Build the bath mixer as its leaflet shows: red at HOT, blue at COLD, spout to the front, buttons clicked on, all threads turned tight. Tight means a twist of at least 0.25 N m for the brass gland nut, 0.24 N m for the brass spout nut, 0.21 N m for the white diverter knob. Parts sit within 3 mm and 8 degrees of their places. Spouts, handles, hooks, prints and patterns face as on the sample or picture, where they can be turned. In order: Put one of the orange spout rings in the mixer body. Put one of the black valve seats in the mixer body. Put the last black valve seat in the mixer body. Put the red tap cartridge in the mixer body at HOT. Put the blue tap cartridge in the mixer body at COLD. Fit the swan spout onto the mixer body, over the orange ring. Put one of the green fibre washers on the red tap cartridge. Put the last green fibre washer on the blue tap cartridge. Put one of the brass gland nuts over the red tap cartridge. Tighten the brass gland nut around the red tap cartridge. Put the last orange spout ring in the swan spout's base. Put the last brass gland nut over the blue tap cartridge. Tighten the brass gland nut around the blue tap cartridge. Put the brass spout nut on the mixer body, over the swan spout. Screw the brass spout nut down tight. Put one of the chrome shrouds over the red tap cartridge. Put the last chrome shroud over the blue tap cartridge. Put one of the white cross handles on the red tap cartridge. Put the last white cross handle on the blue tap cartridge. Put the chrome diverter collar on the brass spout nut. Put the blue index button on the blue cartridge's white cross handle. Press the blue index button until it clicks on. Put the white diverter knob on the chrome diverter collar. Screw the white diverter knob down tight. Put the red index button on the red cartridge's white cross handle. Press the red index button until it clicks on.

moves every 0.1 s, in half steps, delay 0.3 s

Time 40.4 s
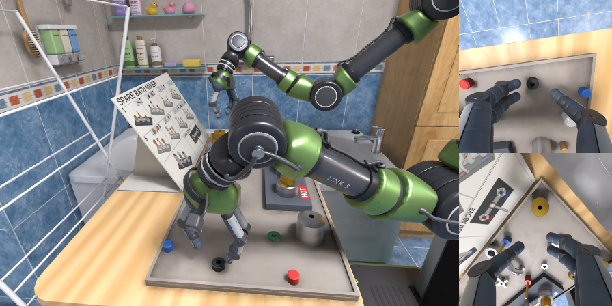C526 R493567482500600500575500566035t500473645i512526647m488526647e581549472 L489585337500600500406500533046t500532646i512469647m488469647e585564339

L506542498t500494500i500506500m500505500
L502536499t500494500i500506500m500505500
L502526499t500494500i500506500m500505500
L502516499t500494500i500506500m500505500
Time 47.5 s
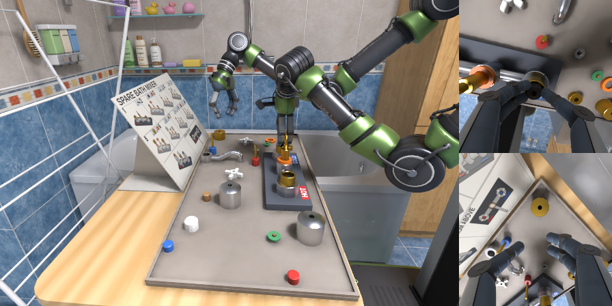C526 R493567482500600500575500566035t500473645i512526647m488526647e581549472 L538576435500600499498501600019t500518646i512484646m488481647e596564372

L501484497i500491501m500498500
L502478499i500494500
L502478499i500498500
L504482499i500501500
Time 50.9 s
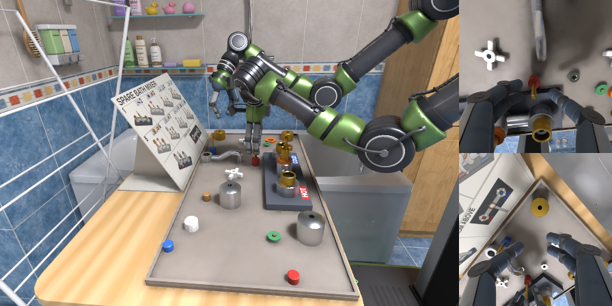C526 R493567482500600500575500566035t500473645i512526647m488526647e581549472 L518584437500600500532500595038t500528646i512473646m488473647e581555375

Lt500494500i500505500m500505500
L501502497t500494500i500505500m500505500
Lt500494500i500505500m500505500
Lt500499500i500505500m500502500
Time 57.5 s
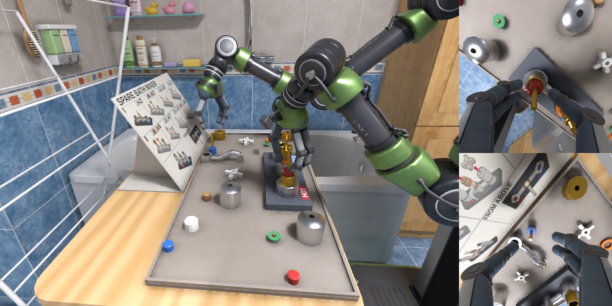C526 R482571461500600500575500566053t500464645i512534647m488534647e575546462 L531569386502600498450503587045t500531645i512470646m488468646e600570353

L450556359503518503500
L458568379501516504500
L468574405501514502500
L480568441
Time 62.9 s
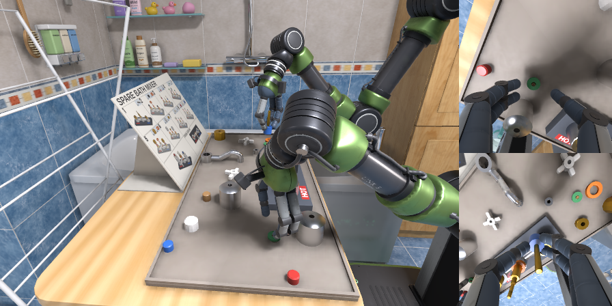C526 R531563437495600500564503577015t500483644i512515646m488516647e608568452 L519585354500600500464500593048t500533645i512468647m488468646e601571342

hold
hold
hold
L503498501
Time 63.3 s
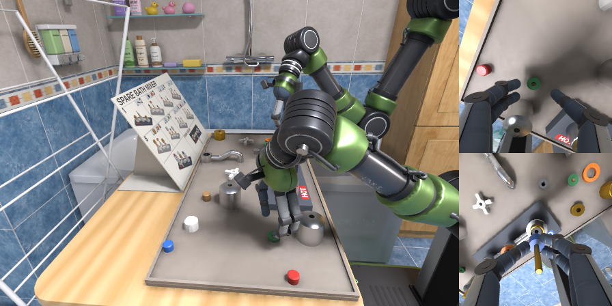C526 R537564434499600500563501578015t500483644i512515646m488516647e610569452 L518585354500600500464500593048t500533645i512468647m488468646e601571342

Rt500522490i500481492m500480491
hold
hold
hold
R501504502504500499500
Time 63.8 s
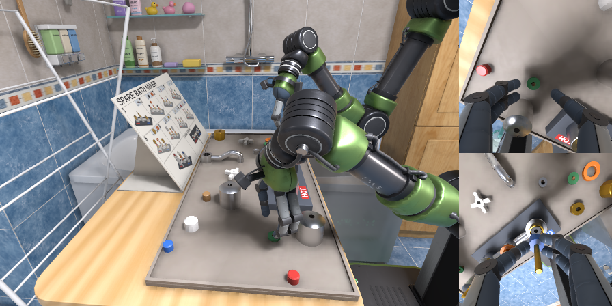C526 R537564434500600500563500578015t500483644i512515646m488516647e610569452 L518585354500600500464500593048t500533645i512468647m488468646e601571342

R501508502506500498500
R499514503507500495500
R499518503
R500518500
R502518499502500499500
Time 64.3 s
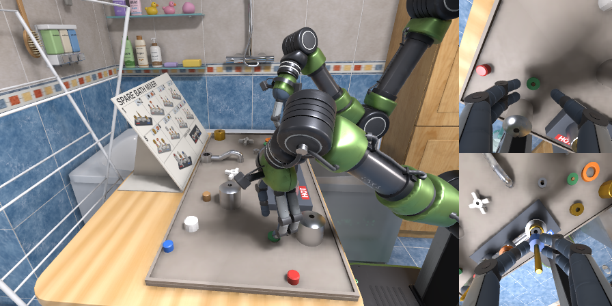C526 R537565435501600502563498578015t500483644i512515646m488516647e610569451 L518585354500600500464500593048t500533645i512468647m488468646e601571342

R502520499
R503524501
R503530501
R503532501
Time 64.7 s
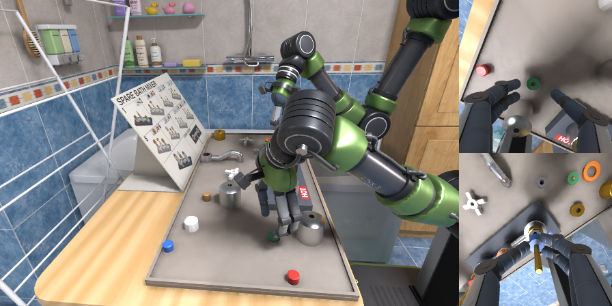C526 R537568435502600503563496578015t500483644i512515646m488516647e611570451 L518585354500600500464500593048t500533645i512468647m488468646e601571342

R503530501
R503526501
R501526502
R500524500
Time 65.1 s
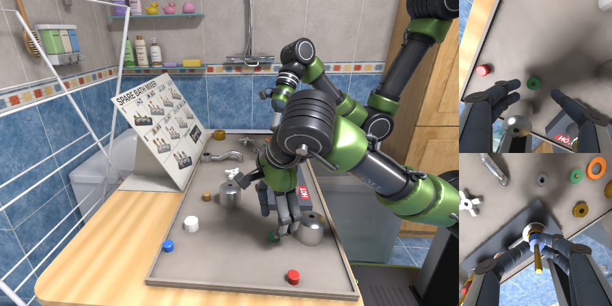C526 R537573435502600503563496578015t500483644i512515646m488516647e614571451 L519585354500600500464500593048t500533645i512468647m488468646e601571342

hold
hold
Rt500521491
Rt500522490m500481492
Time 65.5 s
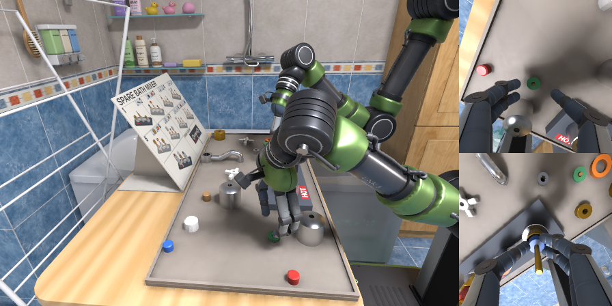C526 R537575435501600503563496578015t500483644i512515646m488516646e616571451 L519585354500600500464500593048t500533645i512468647m488468646e601570342

R503516501
hold
R503514501t500517493i500486495m500485495
R503508501t500506498i500495498m500495498
R503500501t500499500i500501500m500501500
Rt500498500i500502500m500502500
R503494501t500497500i500503500m500503500
R503472501t500496500i500503500m500503500
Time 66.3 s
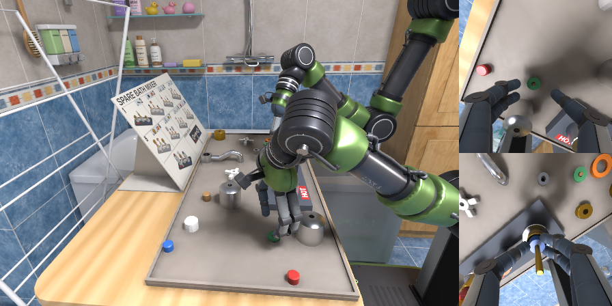C526 R537575435502600503563496578017t500483644i512516646m488518646e615571451 L519585354500600500464500593048t500533645i512468647m488468646e601571342

R500450504499498503500t500486501i500514500m500513500
R479440523498492507500t500482501i500518500m500517500
R454448548498486511500t500486501
R420468569500478511500
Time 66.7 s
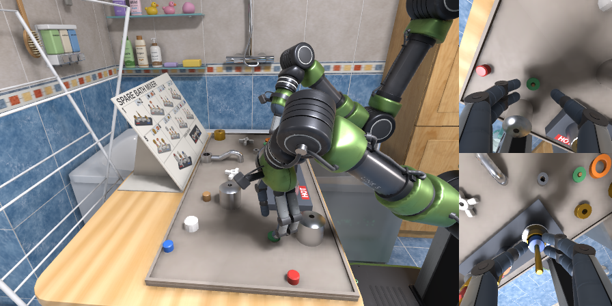C526 R537573435502600503563496578029t500476644i512522647m488523646e614571451 L518585354500600500464500593048t500533645i512468647m488468646e601571342

R392488580500472506500m500503500
R369502576500468500500
R354512565499466496500
R344518545498466494500
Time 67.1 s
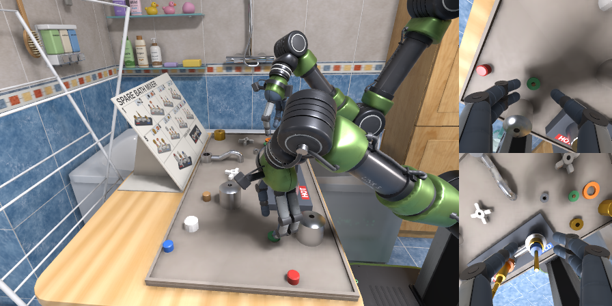C526 R527567443497600503555499583057t500463645i512536646m488537646e604567454 L519585354500600500464500593048t500533645i512468647m488468646e601571342

R340524523498466494500
R341532499499468496500
R347538482499468498500
R369548467499472503500
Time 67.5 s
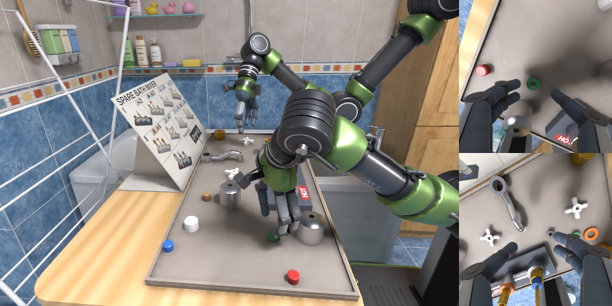C526 R504569451500600501540499592057t500463645i512536646m488537646e586556459 L518585354500600500464500593048t500533645i512468647m488468646e601571342

R396552463499476503500
R432552468499484503500
R464546479499490503500
R487532488
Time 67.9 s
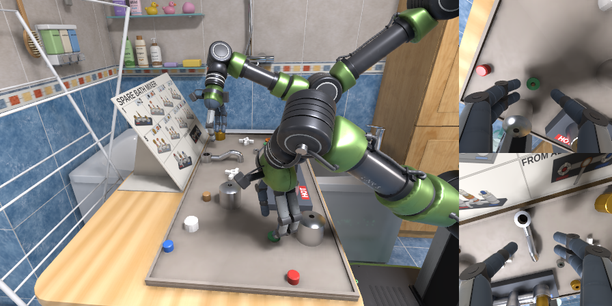C526 R483576448501600501525499597057t500463645i512536646m488537646e570541459 L518585354500600500464500593048t500533645i512468647m488468646e601571342

R498518494
hold
hold
hold
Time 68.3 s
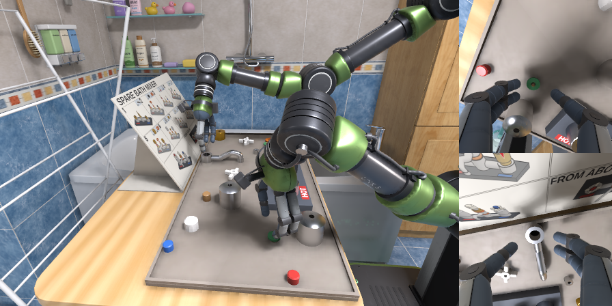C526 R478582446500600500521500598057t500463645i512536646m488537646e567536458 L519585354500600500464500593048t500533645i512468647m488468646e601571342

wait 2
R504514499500502500500t500505500i500495500m500495500
R505532496500504500500
R505546496t500505500i500495500m500495500
R503550497t500505500i500495500m500495500
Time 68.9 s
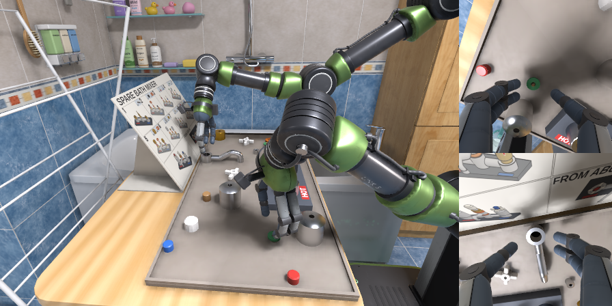C526 R478582445500600500521500598057t500463645i512536646m488537646e567537458 L518585354500600500464500593048t500533645i512468647m488468646e601571342

R502542499t500505500i500495500m500495500
R503532501t500505500i500495500m500495500
R503520501t500505500i500495500m500495500
Rt500505500i500495500m500496500
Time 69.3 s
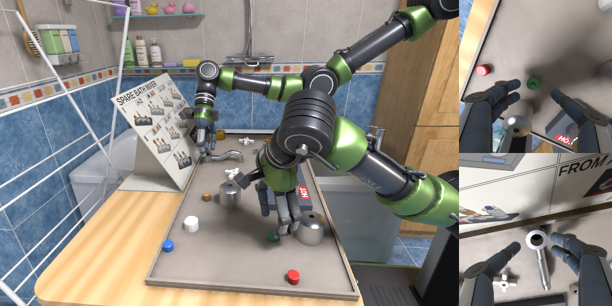C526 R478589445500600500522500597044t500469645i512530647m488531646e568538457 L518585354500600500464500593048t500533645i512468647m488468646e601571342

Rt500505500i500495500m500496500
Rt500500501i500499500m500496500
Rt500499500m500496500
Rm500495501
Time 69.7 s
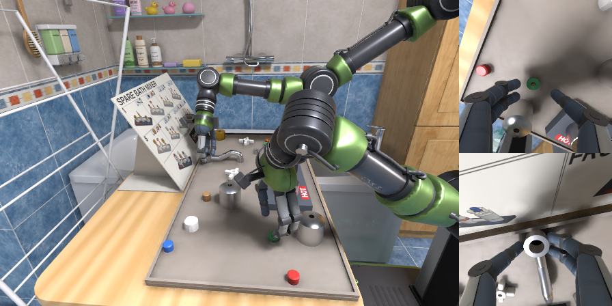C526 R478592445500600500522500597033t500475645i512525647m488525646e568538457 L518585354500600500464500593048t500533645i512468647m488468646e601571342

Rt500507498i500496499m500498499
Rt500517495i500489497m500492497
Rt500523491i500484495m500486495
Rt500518494i500486496m500488496
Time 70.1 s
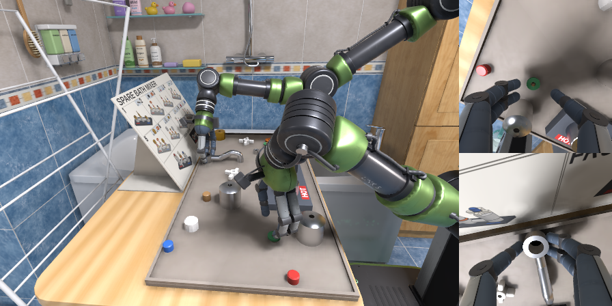C526 R478592445500600500522500597033t500474646i512525647m488522647e568538457 L518585354500600500464500593048t500533645i512468647m488468646e601571342

Rt500517493i500484495m500487495
Rt500516495i500485496m500487496
R503496501
R503492501
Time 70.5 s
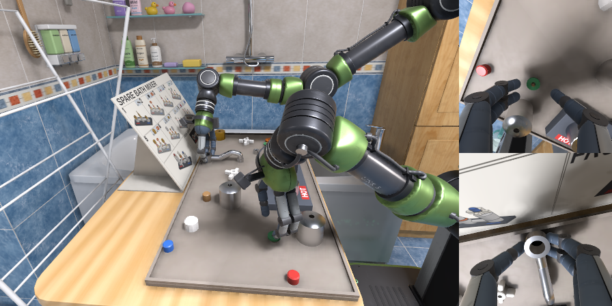C526 R478592445500600500523500597029t500478645i512524646m488522646e568538457 L518585354500600500464500593048t500533645i512468647m488468646e601571342

R504486500
R504472499
R502456499
R502438499
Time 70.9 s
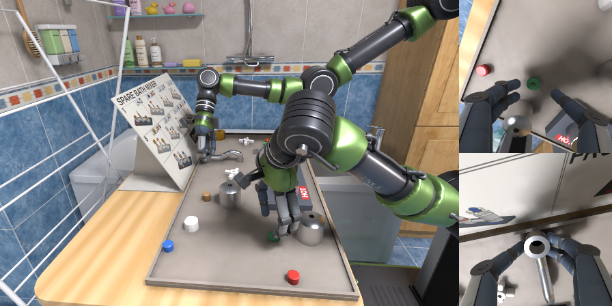C526 R478592445500600500522500597029t500477645i512524646m488522646e568538457 L518585354500600500464500593048t500533645i512468647m488468646e601571342

R503422501t500517494i500484495m500486495
R503420501t500519492i500483494m500484494
R503426501t500522491i500481493m500482493
R502440499t500523491i500480494
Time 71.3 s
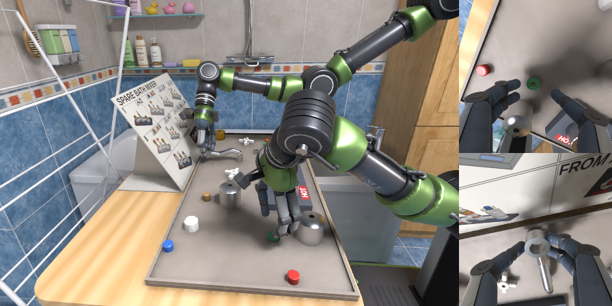C526 R478584445500600500522500597029t500478645i512524646m488522647e568538457 L518585354500600500464500593048t500533645i512468647m488468646e601571342

R502456499t500522491m500481493
hold
hold
hold
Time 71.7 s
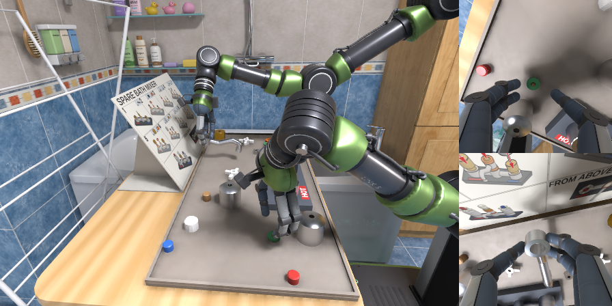C526 R478575445500600500522500597028t500478645i512524646m488522647e567536457 L518585354500600500464500593048t500533645i512468647m488468646e601571342

hold
hold
hold
L502500499
Re500488500 Le504488500
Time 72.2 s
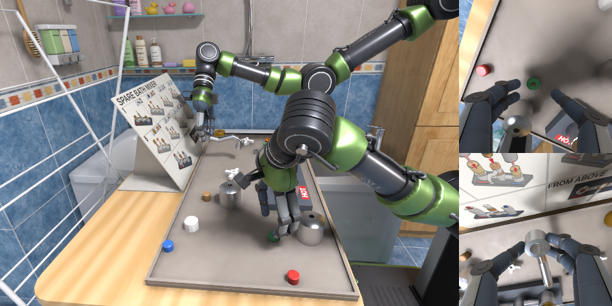C526 R478573445500600500522500597028t500478645i512524646m488522647e567536457 L518585354500600500464500593048t500533645i512468647m488468646e601571342

Re501482502 Le506484500
R504498500e504470500 Le513470501
Re506460500 Le518458502
R504500500e506456500 Le520454501
Re504452500 Le520452501
Re503448501 Le520450501
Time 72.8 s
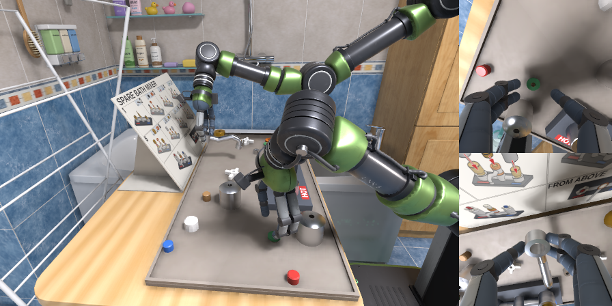C526 R478573445500600500522500597028t500478645i512524646m488522647e567533457 L518585354500600500464500593048t500533645i512468647m488468646e602568342

Re502446499 Le517448500
Re502444499 Le517448500
Re500444500 Le515448501
Re499442503 Le515448501
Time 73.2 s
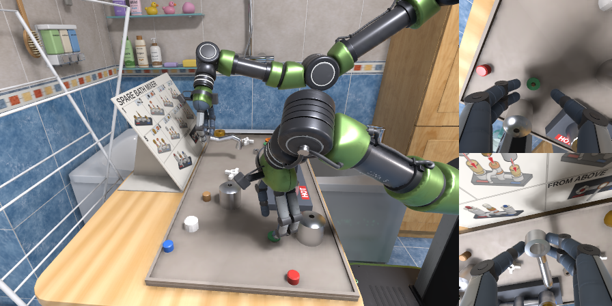C526 R478574445500600500522500597028t500478645i512524646m488522647e568526457 L518585354500600500464500593048t500533645i512468647m488468646e606560342

Re498440501 Le513448501
Re496438501 Le513448501
Re494438502 Le511448500
R502494499e494444500 Le507454502
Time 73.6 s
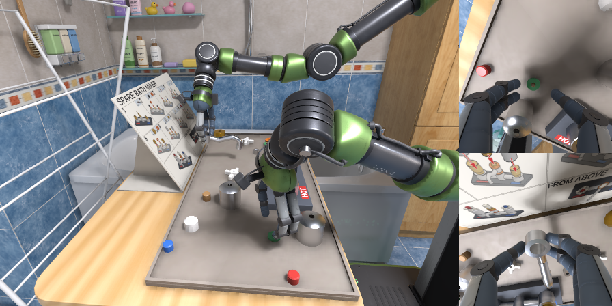C526 R478574445500600500522500597028t500478645i512524646m488522647e569518457 L518585354500600500464500593048t500533645i512468647m488468646e608553342

Rt500521492i500480493m500480492e494452500 L503498501e507464502
Le502472499
hold
hold
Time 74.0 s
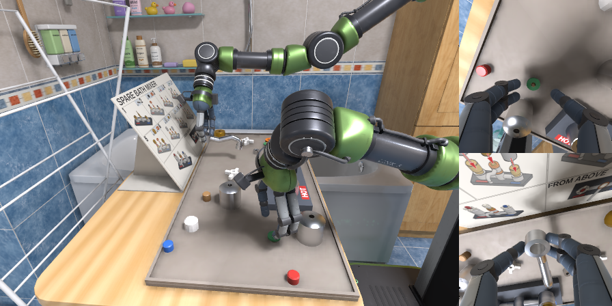C526 R478574445500600500523500597028t500478645i512524646m488522647e568511457 L518585354500600500464500593048t500533645i512468647m488468646e610546343

hold
R504496500
hold
hold
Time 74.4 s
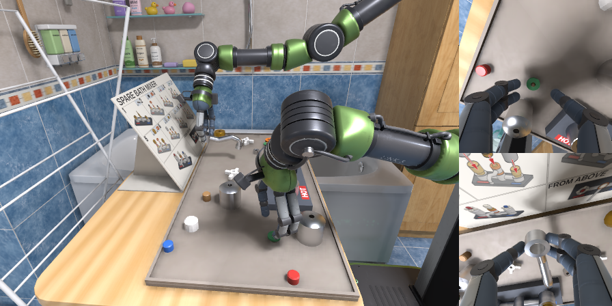C526 R478574445500600500522500597028t500478645i512524646m488522646e568508457 L518586354500600500464500593048t500533645i512468647m488468646e610544343

hold
R504472500
R507444497
R520408490499500498500
R535386480500500494500
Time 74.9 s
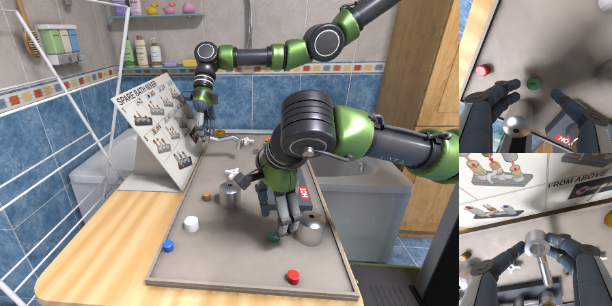C526 R478574445500600500522500597028t500478645i512524646m488522646e568508457 L518585354500600500464500593048t500533645i512468647m488468646e610544343

R562380466500498489500
R585386453499498487500
R611410438499496485500
R627432428499496487500 L502498499
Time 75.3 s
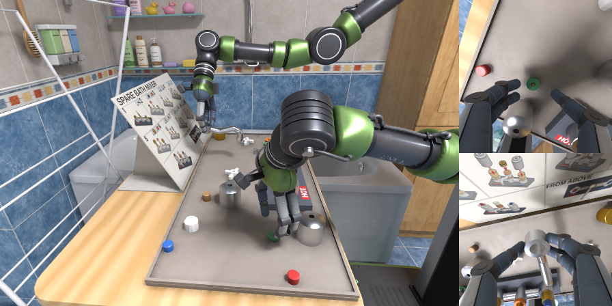C526 R480561443501600500522500597028t500478645i512524646m488522646e571512456 L518585354500600500464500593048t500533645i512468647m488468646e610544343

R639458421499496492500
R644478419497496497500
R648496417495496498500
R648508416494494496500
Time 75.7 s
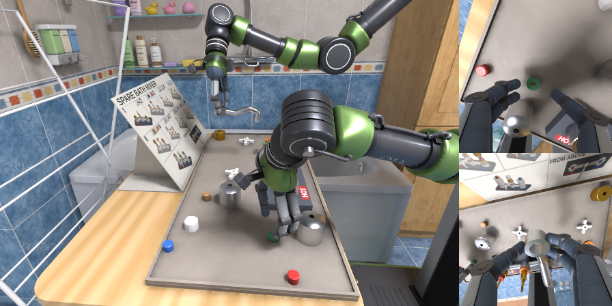C526 R496548434506600500521499598028t500478645i512524646m488522646e580521452 L518585354500600500464500593048t500533645i512468647m488468646e610544343

R646520416495494493500
R639530421496494489500
R609534437499496481500
R573534457504496471500
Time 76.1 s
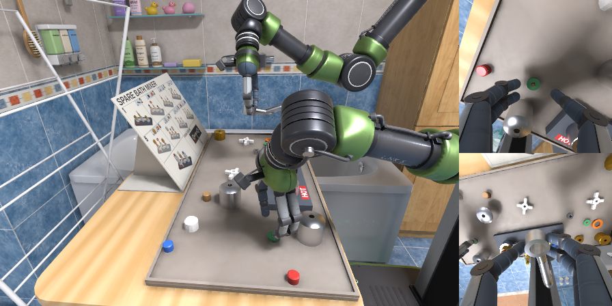C526 R517547422507600498518501598028t500478645i512524646m488522646e595532448 L518585354500600500464500593048t500533645i512468647m488468646e610544343

R538526477507498469500
R517518489507500474500
R505508496506500483500m500480491
R504502499503500490500
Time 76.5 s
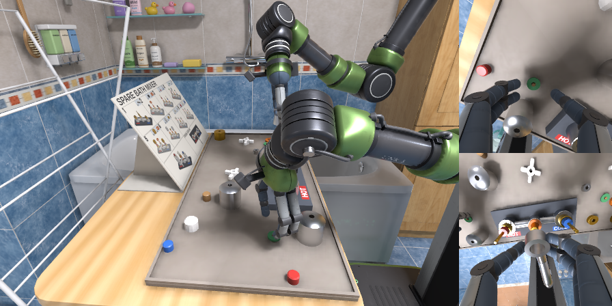C526 R534552412516599498516499599028t500478645i512524646m488522646e602536445 L519585354500600500464500593048t500533645i512468647m488468646e610544343

hold
hold
hold
R501498502
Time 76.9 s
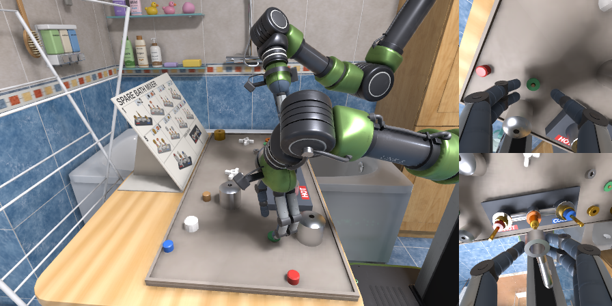C526 R535554411525597501515495599028t500478645i512524646m488521646e600535444 L518585354500600500464500593048t500533645i512468647m488468646e610544343

hold
hold
hold
hold
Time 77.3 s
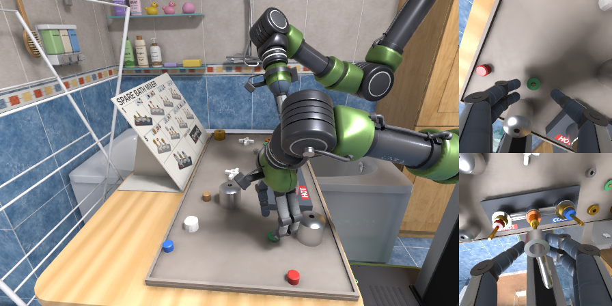C526 R535554411526597501515495599028t500478645i512523646m488521646e600535444 L518585354500600500464500593048t500533645i512468647m488468646e610544343

R503504501
R503514503
R503528503
R503538503500498500500
R503546503
R503548501
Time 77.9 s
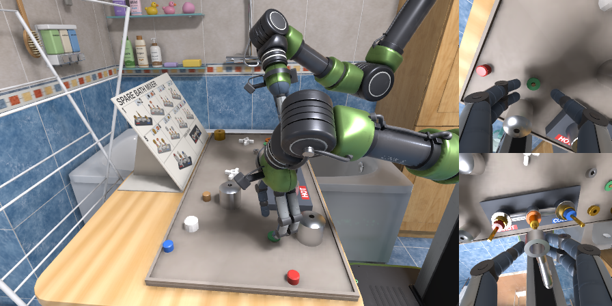C526 R535556411526597501516495599028t500478645i512523646m488521646e601535444 L518585354500600500464500593048t500533645i512468647m488468646e610544343

R503542501
R503536501
R503532501
R503528501
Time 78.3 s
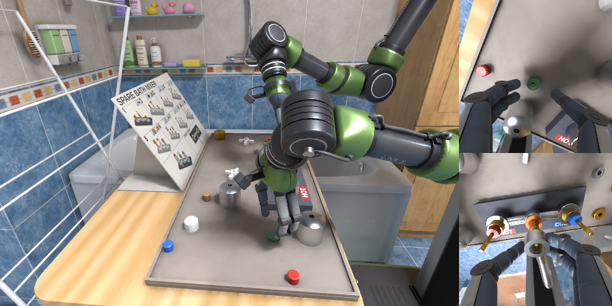C526 R535563412525597502515495599028t500478645i512523646m488521646e603536445 L518585354500600500464500593048t500533645i512468647m488468646e610544343

hold
hold
R502502499
hold
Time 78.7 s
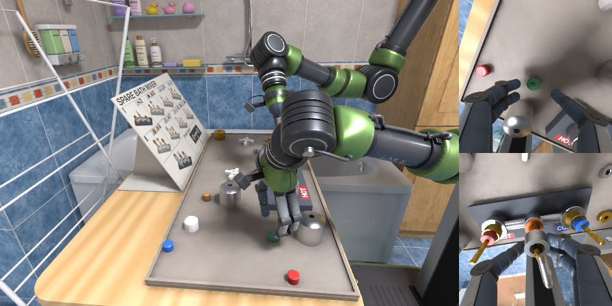C526 R535568412525597501515495599028t500478645i512523646m488521646e605537445 L518585354500600500464500593048t500533645i512468647m488468646e610544343

hold
hold
R501510502
R501520502
R501532502
